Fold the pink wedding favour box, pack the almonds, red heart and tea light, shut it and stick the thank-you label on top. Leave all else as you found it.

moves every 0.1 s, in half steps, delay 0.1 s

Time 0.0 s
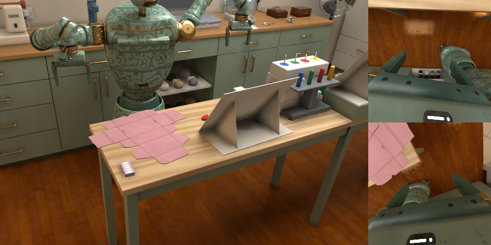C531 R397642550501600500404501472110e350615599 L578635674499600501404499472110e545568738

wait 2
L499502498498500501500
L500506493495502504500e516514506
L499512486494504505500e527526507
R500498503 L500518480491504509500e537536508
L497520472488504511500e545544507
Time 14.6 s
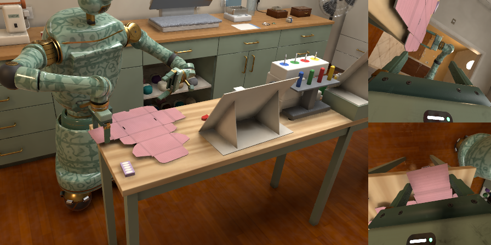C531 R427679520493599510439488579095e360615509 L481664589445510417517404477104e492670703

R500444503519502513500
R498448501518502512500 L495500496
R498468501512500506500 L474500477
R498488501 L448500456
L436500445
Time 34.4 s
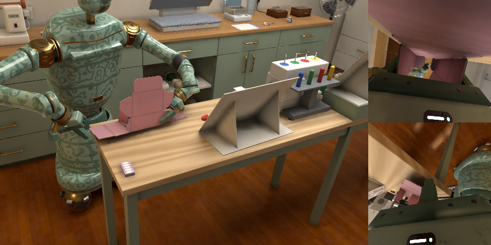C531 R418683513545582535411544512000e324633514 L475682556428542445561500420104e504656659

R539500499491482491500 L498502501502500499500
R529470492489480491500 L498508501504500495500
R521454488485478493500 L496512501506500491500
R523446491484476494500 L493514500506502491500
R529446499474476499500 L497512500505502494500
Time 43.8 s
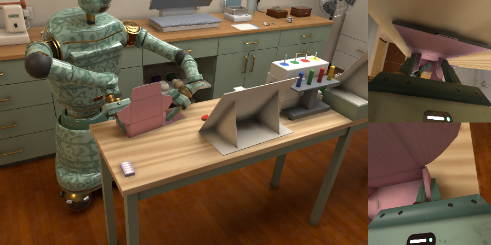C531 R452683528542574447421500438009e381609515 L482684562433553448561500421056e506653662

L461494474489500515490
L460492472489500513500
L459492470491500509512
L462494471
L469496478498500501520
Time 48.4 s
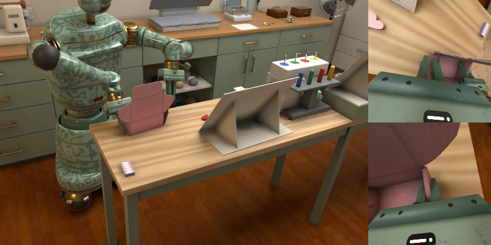C531 R452683531540574445419500442009e387603519 L492663559505588453421474444010e508636652

L471512484472490481515
L474514484478494484500
L471520484485496489500
L473528487490498493500
L476534490495498496500
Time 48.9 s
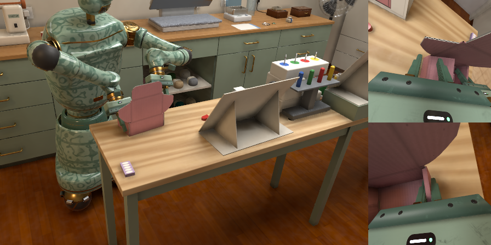C531 R452683531540573445419500441009e387603519 L484668554523572435421474444038e506647652

L484538492503500490500
L494542495511500485500
L501542494516500478500
L504540495520500476495
R500498500 L504540495516500478500
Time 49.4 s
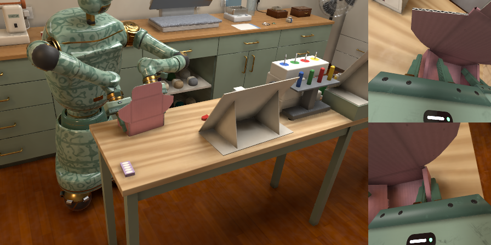C531 R452683531539574445419500442009e386603519 L481677552532572439419488443039e502650645

L503536498513500483490
L503532500
L500526500
hold
L501516502
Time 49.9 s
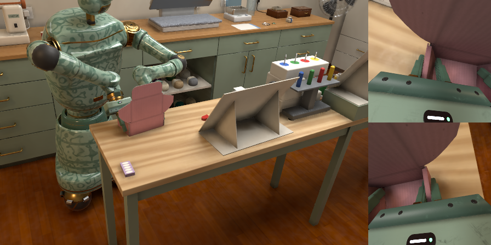C531 R452683531540574445419500442009e387603519 L482684551539573444418500443029e500652643

L501514502
hold
hold
L501502502
L501494502
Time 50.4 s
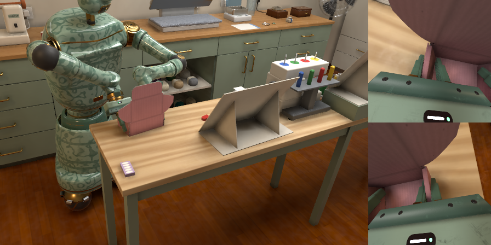C531 R452683531540574445419500442009e387603519 L481684551538574445418500443029e500652643

L508492504
L514492509498498497483
L514496509e507492513
hold
hold
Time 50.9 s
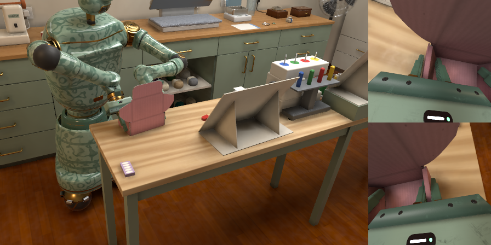C531 R453683531541573445419501441009e387603519 L482683552538573444418499443024e501651644

L511500505502498499476
hold
hold
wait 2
L503506500499500498500
L503518500
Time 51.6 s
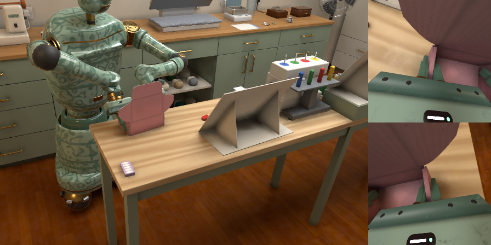C531 R452683531540573445419501442009e387603519 L483683553538574445418500443009e501650644

L501524502
hold
hold
hold
L501522502498500497508
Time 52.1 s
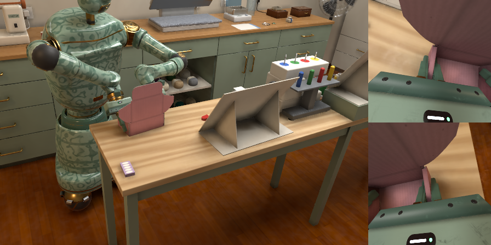C531 R452683531539574446418501442009e387603519 L483683552538574445418500443009e501651644

L503522500
hold
hold
hold
hold
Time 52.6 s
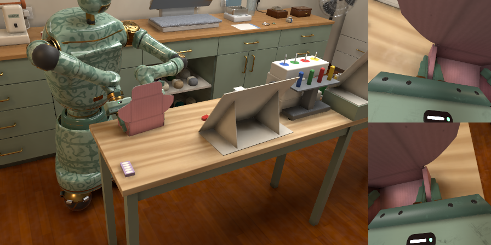C531 R452683531539574445418501442009e387603519 L483684553538574445418500443010e501651645

L503516500498498497515
hold
hold
L504516499496500498500
R500496500
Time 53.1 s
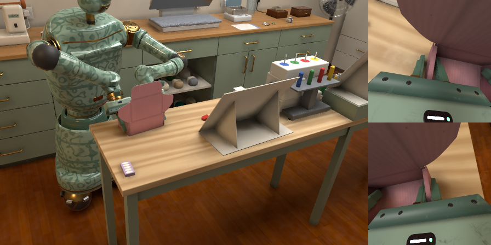C531 R452683531540574445418501442009e387603519 L483684553538575445418500443025e501651644

R498488501
R489468513511500509515 L504510499
R478434531536500523500 L503502498
R477418529549498527500 L503492500
R486436495544500523500 L498486501
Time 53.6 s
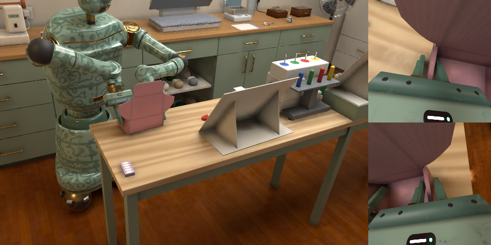C531 R449674535529585455418498443024e383598519 L483684553538575445418500443025e501651644

R501462450528502515504 L492468513507498507500
R512480415515506507500 L479438530531498522500
R517492397507508503506 L481424538544508527500
R519500390504508502500 L504432536546522523500
R521508389504508502507 L539454531539542514503
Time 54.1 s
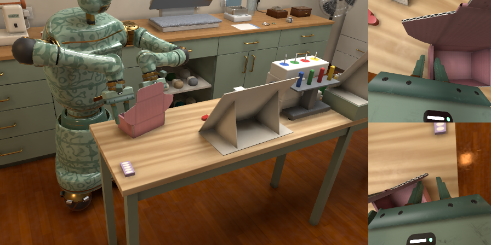C531 R451667514518594471415500447034e372598515 L482671560524591465414502448025e503637641

R520514392504510502500 L572476522530562503500
R520520392502510503506 L593496519524578495510
R520522392502510503500 L601510516524588492500
R520522392502510503512 L601516516526594491508
R520520392504510502500 L601516516525596490500
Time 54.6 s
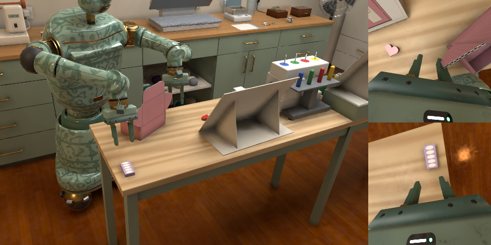C531 R457671488514596474411500454059e378605515 L502669564508597477401510508044e506637646

R515514415503508500500 L601516516526596488508
R508508460 L601516516526596488500
R501502492497502500500 L597514514525594490516
L595514515525590490500
L578512513520576490500
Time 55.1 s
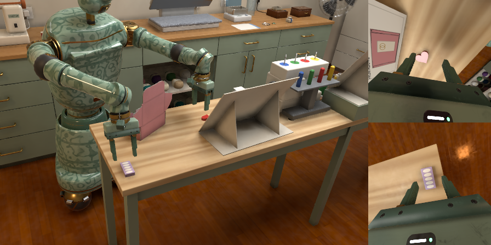C531 R459674474512596475409500458059e387611517 L531674569503600499450503586068e500634634

L542506507511542492500
L514500502503514493500
hold
R500498500 L500498500
hold
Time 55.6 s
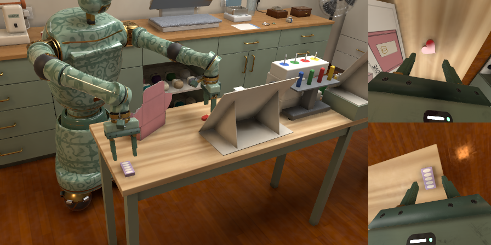C531 R459674474512596475409500458059e387611517 L537676570507600502467500594068e497632631

L499498498500500500500
hold
hold
R504530505500500500496 L502530499500498500497
R507560507 L502560496
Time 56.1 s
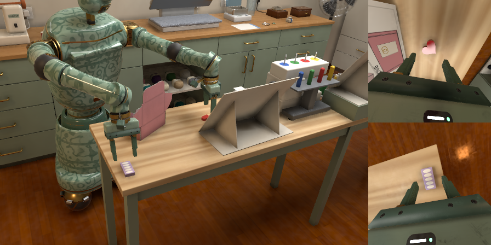C531 R460676474512596475409500458055e388613517 L537677569507600502467500594065e497633630

R508566504 L502566496
R503546500500500500496 L500544497499500498495
R500520503 L498520501
R500504503499498498481 L498504501500500500480
hold
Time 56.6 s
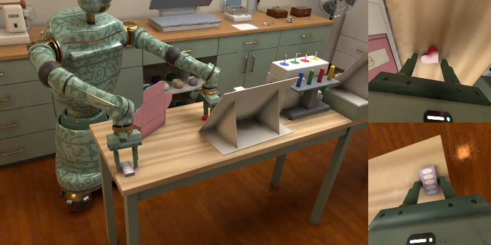C531 R461686475512596475409500458036e389618517 L537688569507600503467500594044e496637629

R497500500500500500500
hold
hold
hold
R498494501 L498492501
R498454501 L498456501
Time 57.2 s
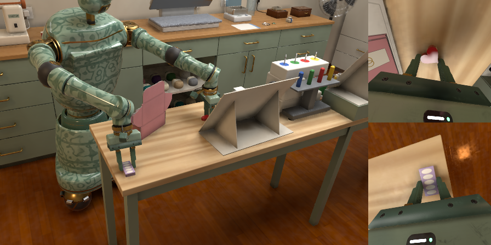C531 R461686475512596475409500458035e389618517 L537688568506600503467500594044e495637629

R500414507 L494418502500494500500
R499416543503496500500 L474422509497464500500
R494446581505492504500 L453452517496428501500
R495464602506490505500 L439476522497406502500
R495468610508490504500 L432482522498398504500
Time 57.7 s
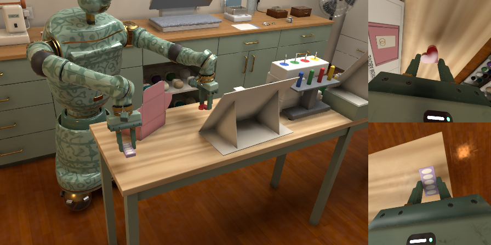C531 R460670489511597478412499453035e384606517 L529673571506600502430503571044e500635636

R493476611507490503500 L430482523496398505500
R495484612507490503500 L431482520496396505500
R496492614507492503500 L429482521496396505500
R495498617507494503500 L429482521496396505500
R495500617505494504500 L426486524496396505500
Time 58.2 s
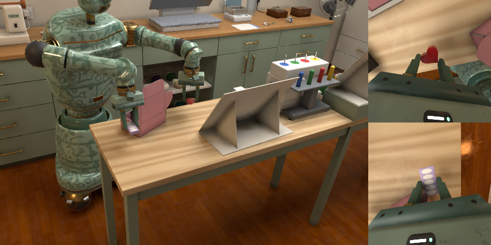C531 R458666517510598483415500447035e382599518 L512668576502600501401502486044e507629647

R495500617505492504500 L426490524496402505500
R494500615506492501500 L453494517498438504500
R501500618506492501500 L466496497499474506500
R500500572
R500500527
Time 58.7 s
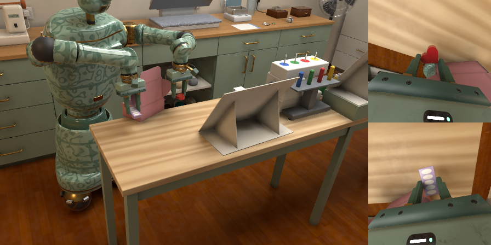C531 R457667544509599487419500442036e388597522 L502667579500600501418500443044e508623651

hold
hold
hold
hold
hold
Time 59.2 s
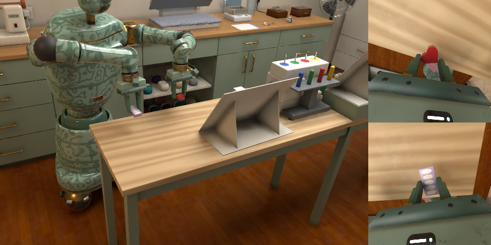C531 R457667544509599487419500442036e388597522 L502667579500600501418500443044e508623651

L498498501
hold
hold
hold
R496496498 L504500505
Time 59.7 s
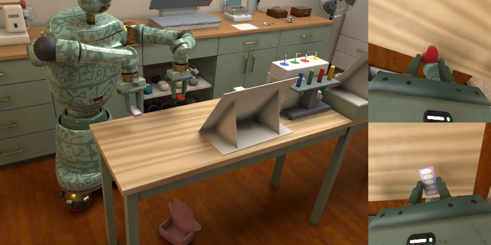C531 R457667544509599487419500442036e388597522 L502667579500600501418500443044e508623651

R478480484499500498500 L534512520500498500500
R458462469496500498500 L566524536502496503500
R448452461496500498500 L583528546505496504500
R448452461496500498500 L584528548504496502500
R446452460496500498500 L584530548504496502500
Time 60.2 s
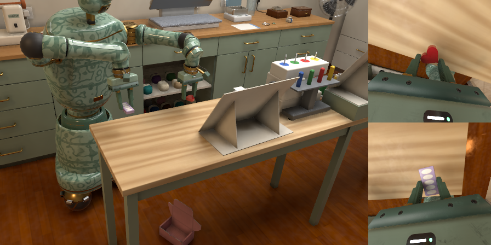C531 R447658536512598485419501442036e375593518 L518673588497600503419500441044e510627658

R446452460 L584532548504496502500
R448452459497500500500 L579542544
R447452457494500499500 L568550540502498499500
R446452460494500499500 L544550527
R446452460496500498500 L521540515
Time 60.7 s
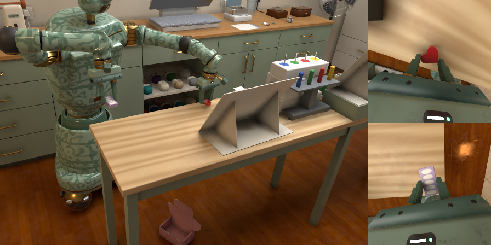C531 R434646525514597482419500442036e357589517 L536685598495600506421500439044e511634663

R446452460496500498500 L506522505
R450456462496500498500e446508500 L501506502500500500514
R468472476e469510498
L499500498e499508498
hold
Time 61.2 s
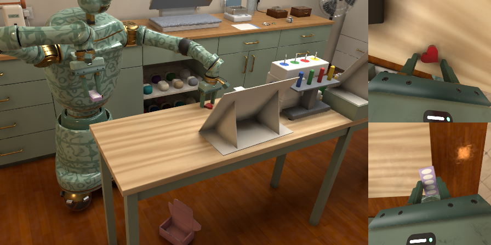C531 R424637518515597480419500442036e345590517 L537688599496600506421500439058e511636663

L498494501
L495464506
L487438517499500498500
L468444541494496495500
L446464566489494491506
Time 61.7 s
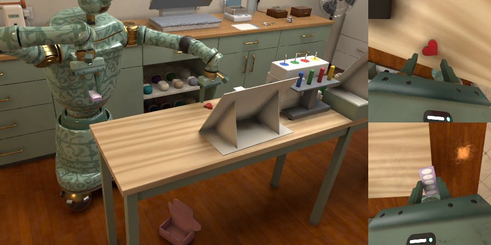C531 R424638518515597480419500442036e345590517 L534679603498600504421500438058e512632670

L434478580489492491500
L432484581489492491506
L436506578490490493500
L440530578491490494500
L443546575494490495500
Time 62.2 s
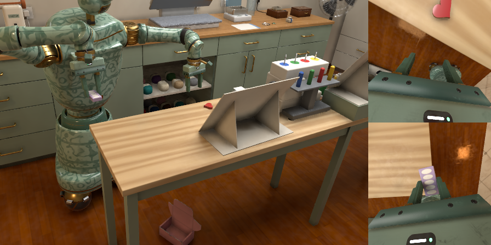C531 R424637518515597480419500442036e345590517 L518678623507600493427500432070e509631699

L448556572494490495500
L457574553494490495500
L466590535494492495500
L472598523496494495500
L475600520496494495500
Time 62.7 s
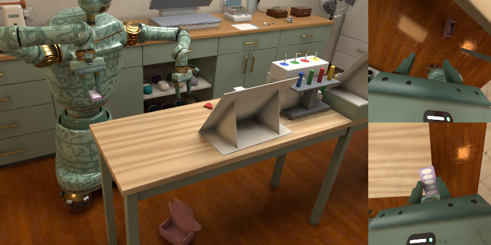C531 R425637518515597479419500442036e345590517 L508699635513599489432500426070e502636714

L478602518496494495500
L482604513494494495500
L489604505495494496500
L494604502496496495500
L497604500496496495500
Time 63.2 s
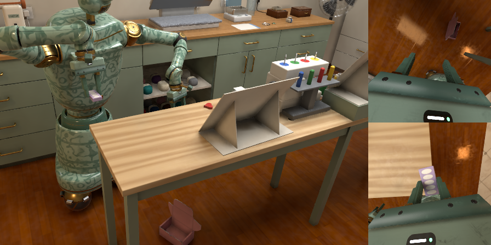C531 R425637518515597479419500442036e345590517 L504724638517598486436500423070e500644714

L497606500496496495500
L499606498498496497500
L499606498498496497500
L499606498496496495500e487554468
L499604498496496495500
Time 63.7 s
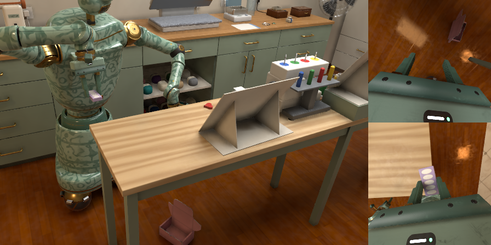C531 R425637518515597479419500442036e345590517 L502755637521597484439500421070e497661706

L499604498496496495500
L497606500496496495500
L499606498496496495500
L499598498
L500562500
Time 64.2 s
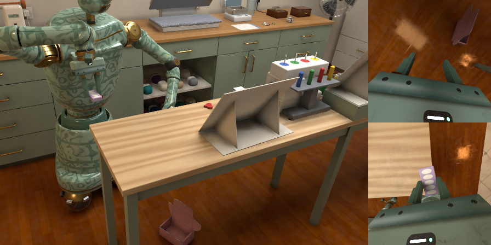C531 R425637518515597479419500442036e345590517 L501783637524595482441500419070e489677696

L501520502499498498500
hold
hold
hold
hold
B501500499
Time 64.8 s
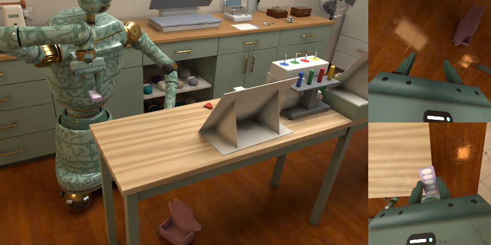C531 R425637518515597479419500442036e345590517 L502786637525595482442500418070e488679696

B504501497
B507502493
B511503489
B515504486
B518504483
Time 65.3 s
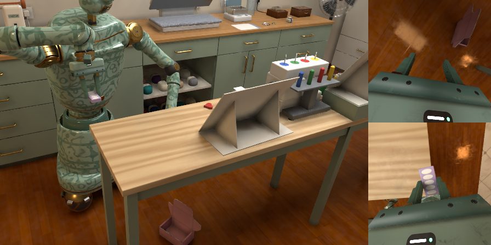C531 R424637514514597479417500444036e345590515 L505786631524595481440500420070e493679690

B520505481
B522505480
B523505479
B523505478
B523506478
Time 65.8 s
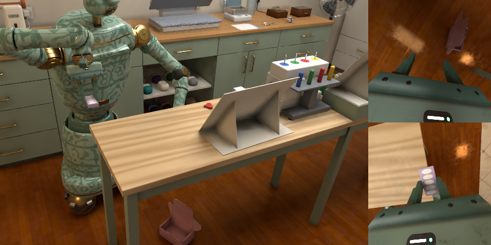C531 R424638504513597478413500450036e345590511 L513786615523595480434500425070e506679674

B522505480
B520505482
B517504484
B514503487
B510502490
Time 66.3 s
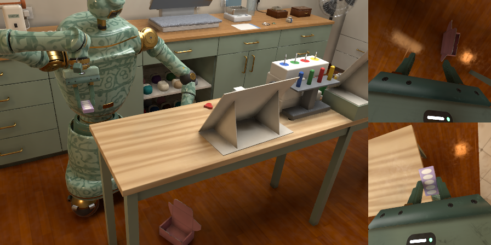C531 R423637496511597477410500456036e345590508 L519786601521595478429500429070e516679661

B506502494
hold
hold
hold
hold
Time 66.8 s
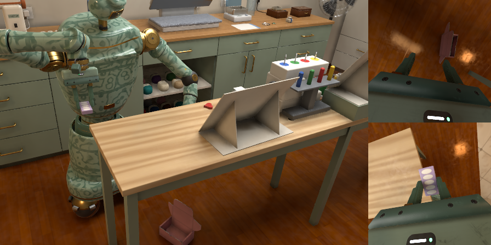C531 R423637495511597477410500457036e345590508 L520786598521595478429500430070e517679658

hold
R500500500 L500500500
R500510500e503518493 L498510501e491520511
R502526499e504540485 L497526502e481544521
R502544499501500502500e505556479 L496542505501500502500e478560524
R502552499e505562476 L498552501e476566518
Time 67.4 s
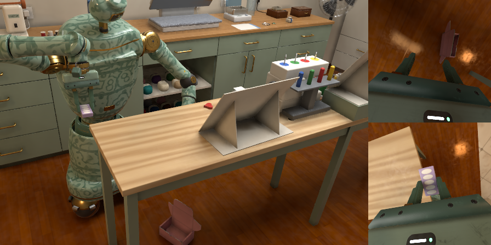C531 R423643494511597477410500457036e345597505 L520791599521595478429499430070e514686661

R500550500e504562478 L498552501e479564515
R500546500e503558480 L500546503e484558512
R500538500e503552483 L500538500e491550511
R498540501503500500500e503552483 L500538500502502499500e490552510
R500540503e504554482 L500540500e487554509
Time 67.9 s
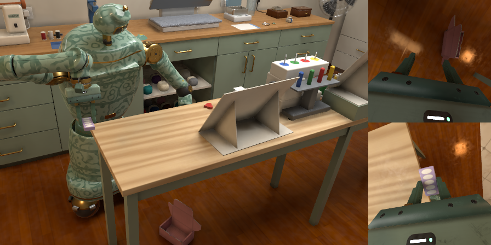C531 R423656494510597478410500457036e346612500 L519804599520596479428500430070e510701664

R500540503500500500500e504556482 L499540498500500500500e485554511
R500538503e504556482 L502540499e484554512
R498534504e503556483 L500536497499500498500e481554511
R498524504e504550485 L502528496e482550516
R497510502499500498500e503532490 L502512496496500498500e478534514
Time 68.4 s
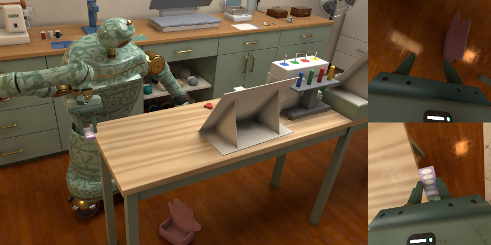C531 R423665495511597478410500457036e348627495 L520814599521596479429500430070e506716667

R497500502e499514496 L503500498e481516508
hold
hold
hold
L482506461499494498496
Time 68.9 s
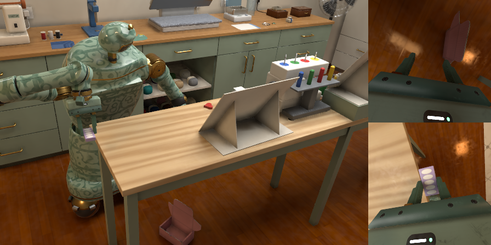C531 R423665495511597477410500457036e347628495 L520814598521595478429499430070e503717669

L465510421499488498500
L459510402499486498500
L463510404499486496496
L468518415498486497500
L480528431499490498493
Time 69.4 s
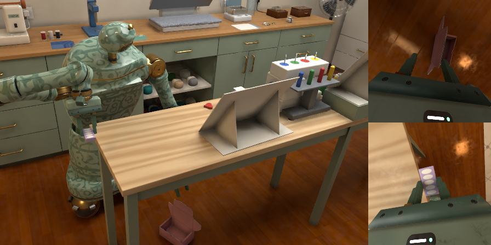C531 R423665495511597477410500457036e347628495 L512816578525594479436500423062e494726654

L499544454499494498500
L513558473
L518564487
L519560489500500500495
L516550491
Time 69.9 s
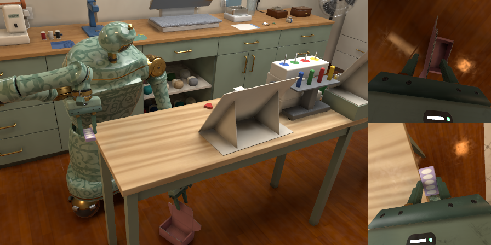C531 R423665495511597477410500457036e347628495 L514832568527594480439500421050e489729630

L513540493
L511536495
L508522497
L503508500
hold
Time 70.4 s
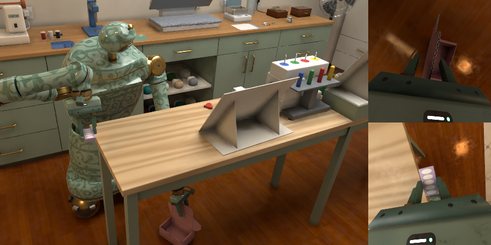C531 R423665495511597477410500457036e347628495 L516839566527594479439500421050e488726613

hold
L501498502500500500460
L501500502500500500460
L501500502500500500464
hold
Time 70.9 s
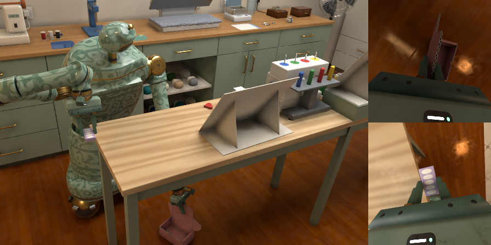C531 R423665495511597477410500457036e347628495 L516840566527594480439500421003e487725611

hold
hold
L498500501
L497494500
L499478498
L500464503
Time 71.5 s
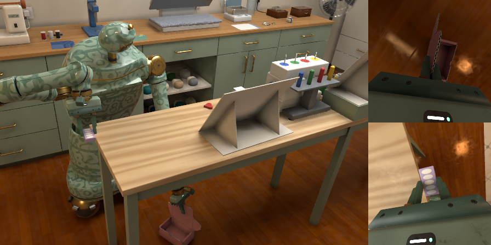C531 R423665495511597477410500457036e347628495 L516839566527594480439500421003e488725612

L493450507e518514593
L484440512
L474430519
L474434519
L484460512
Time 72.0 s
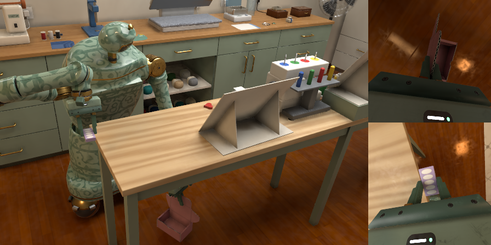C531 R423665495511597477410500457036e347628495 L512824569527594480439500421003e490729636

L495486504
hold
hold
B499502500
B494509500
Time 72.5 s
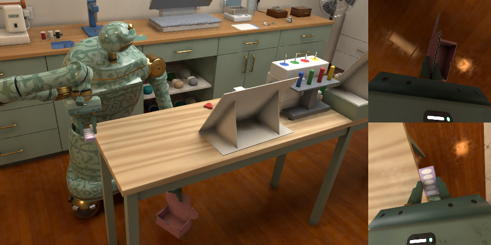C531 R423666495511597477410500457036e347628495 L511821570527594480439500421003e490729642

B487520499
B479532499
B473541499
B471545499
B472544499
